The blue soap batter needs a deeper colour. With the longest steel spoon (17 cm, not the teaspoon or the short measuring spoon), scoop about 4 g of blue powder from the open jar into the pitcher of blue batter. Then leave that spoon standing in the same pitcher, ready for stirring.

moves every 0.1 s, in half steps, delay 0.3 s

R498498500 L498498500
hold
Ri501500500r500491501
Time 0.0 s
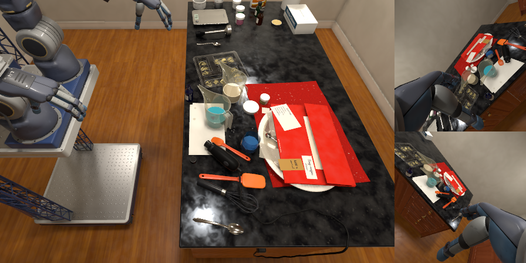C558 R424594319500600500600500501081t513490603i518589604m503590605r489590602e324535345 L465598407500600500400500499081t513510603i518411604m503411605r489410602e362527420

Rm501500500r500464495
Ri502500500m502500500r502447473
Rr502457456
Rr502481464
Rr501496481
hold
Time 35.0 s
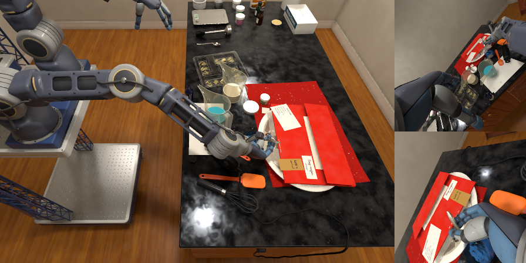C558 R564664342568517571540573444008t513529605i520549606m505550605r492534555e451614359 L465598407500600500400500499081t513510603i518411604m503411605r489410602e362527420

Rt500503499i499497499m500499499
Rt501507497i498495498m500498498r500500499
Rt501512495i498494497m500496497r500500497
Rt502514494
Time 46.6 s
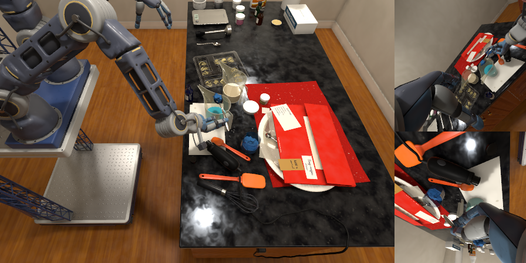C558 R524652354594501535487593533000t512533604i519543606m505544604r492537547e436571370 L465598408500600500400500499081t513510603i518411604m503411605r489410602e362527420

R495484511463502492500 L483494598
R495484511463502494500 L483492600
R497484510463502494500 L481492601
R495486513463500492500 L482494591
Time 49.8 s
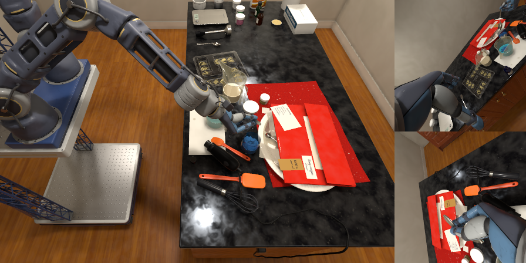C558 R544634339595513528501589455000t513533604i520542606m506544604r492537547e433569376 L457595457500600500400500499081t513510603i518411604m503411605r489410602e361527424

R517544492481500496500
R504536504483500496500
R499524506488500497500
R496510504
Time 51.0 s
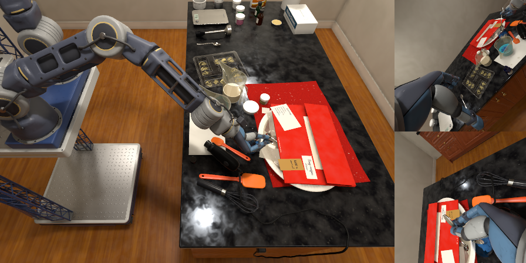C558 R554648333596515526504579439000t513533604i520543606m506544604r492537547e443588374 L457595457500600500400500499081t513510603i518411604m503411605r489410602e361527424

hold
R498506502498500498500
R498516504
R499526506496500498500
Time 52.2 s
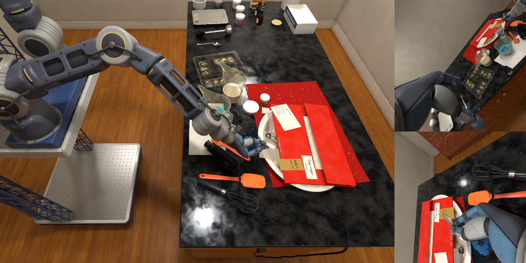C558 R555660334596514526504582443000t513533604i520543606m506544604r492537547e445595375 L457595457500600500400500499081t513510603i518411604m503411605r489410602e361527424

R499508490533500506500
R502504484533498506500
R502502482531498507500
R502500480531500507500
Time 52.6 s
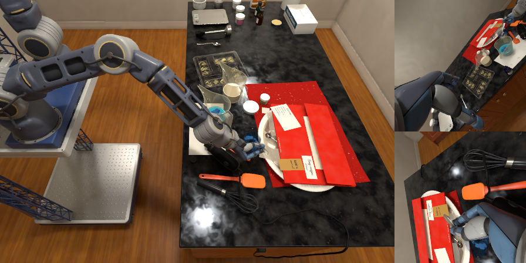C558 R555663333595512528500592462000t513533604i520543606m506544604r492537547e447594367 L457595457500600500400500499081t513510603i518411604m503411605r489410602e361527424

R502500480533500506500
R500502478533500508500
R500502480531500507500
R502500482531500507500
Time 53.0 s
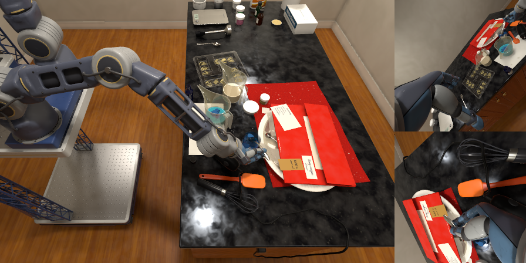C558 R556664329594509531495599485000t513533604i520543606m506544604r492537547e448596356 L457595457500600500400500499081t513510603i518411604m503411605r489410602e361527424

R502498484531500507500
R500492486531500507500
R501488488531498507500
R501486488525498505500
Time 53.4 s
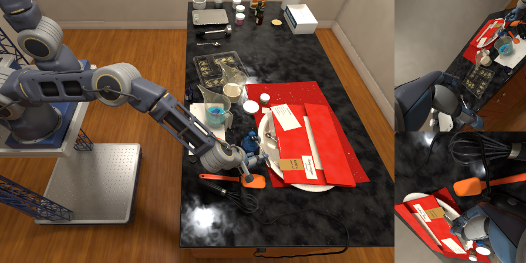C558 R557665325594507533490599509000t513533604i520543606m506544604r492537547e449601346 L457595457500600500400500499081t513510603i518411604m503411605r489410602e361527424

R499488492518500502500
R498490498510500501500
R498496498
hold
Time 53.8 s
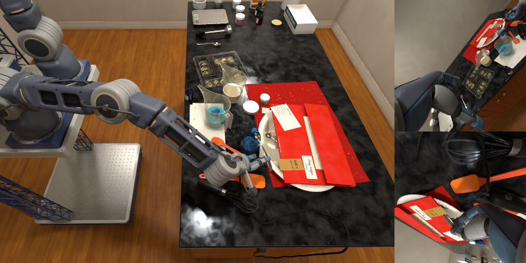C558 R557663323594504535485595529000t513533604i520543606m506544604r492537547e449606337 L457595457500600500400500499081t513510603i518411604m503411605r489410602e361527424

hold
hold
hold
hold
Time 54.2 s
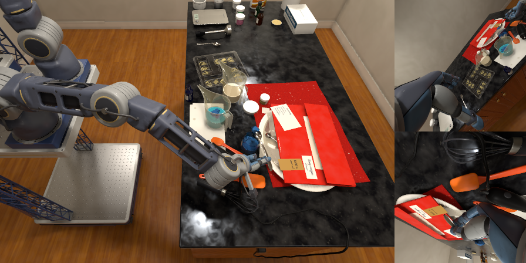C558 R557662322594504535484594531000t513533604i520543606m506544604r492537547e448608335 L457595457500600500400500499081t513510603i518411604m503411605r489410602e361527424

hold
hold
R492494503502502500500
R487490507504504500500
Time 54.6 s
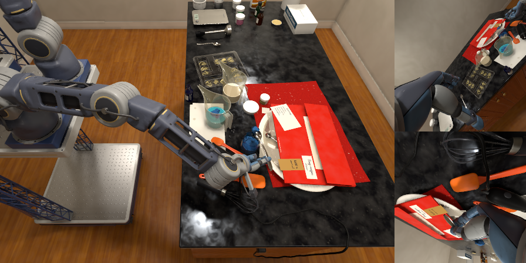C558 R557662322594504535485594531000t513533604i520543606m506544604r492537547e448607335 L457595457500600500400500499081t513510603i518411604m503411605r489410602e361527424

R478484517506504501500 L496498500
R468478524508506501500
R459474531510510501500
R451476533510510501500
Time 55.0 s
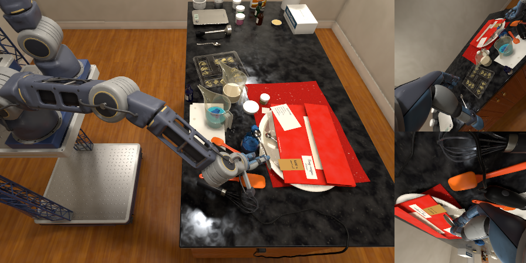C558 R556662323594503534485593533000t513533604i520543606m506544604r492537547e448604337 L457595457500600500400500499081t513510603i518411604m503411605r489410602e361527424

R448480540506510501500
R444484542502510502500
R442488545500512502500
R441494547498512500500
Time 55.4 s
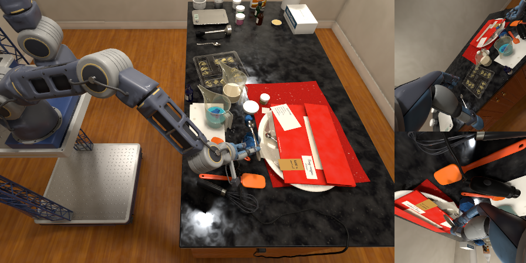C558 R548657329596502528487591540000t513533604i520543606m506544604r492537547e446590344 L457595457500600500400500499081t513510603i518411604m503411605r489410602e361527424

R441496547496510500500
R441496547496510500500
R441494547496512500500
R442494545496512500500
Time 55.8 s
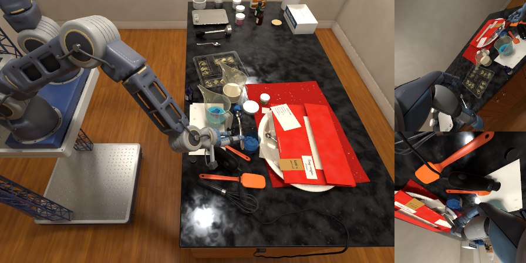C558 R536655338598502519490590541000t513533604i520543606m506544604r492537547e440575353 L457595457500600500400500499081t513510603i518411604m503411605r489410602e361527424

R450496538498510500500
R457496533498508498500
R470496523
R482498516498502500500
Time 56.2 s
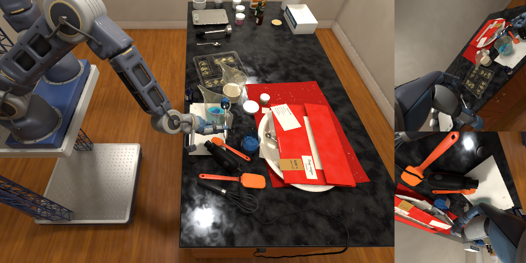C558 R522654349599503510494592539000t513533604i520543606m506544604r492537547e434566363 L457595457500600500400500499081t513510603i518411604m503411605r489410602e361527424

R489498507
hold
hold
hold
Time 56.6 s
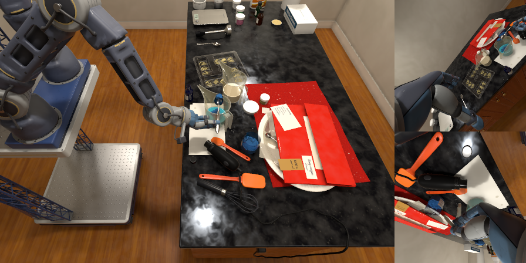C558 R517654354600503507495592538000t513533604i520543606m506544604r492537547e430562368 L457595457500600500400500499081t513510603i518411604m503411605r489410602e361527424

hold
R498496500496500500500
R500494502488500501500
R501490506476500501500
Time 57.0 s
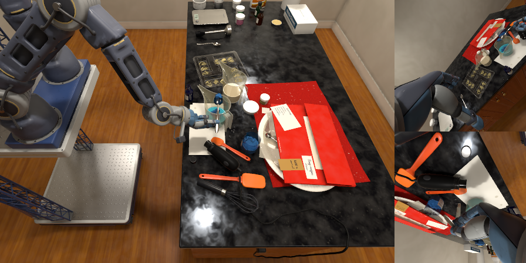C558 R516654354600503507495592538000t513533604i520543606m506544604r492537547e430562369 L457595457500600500400500499081t513510603i518411604m503411605r489410602e361527424

R499486508468500501500
R499486510466498502500
R499486508464498502500
R501486508462500502500
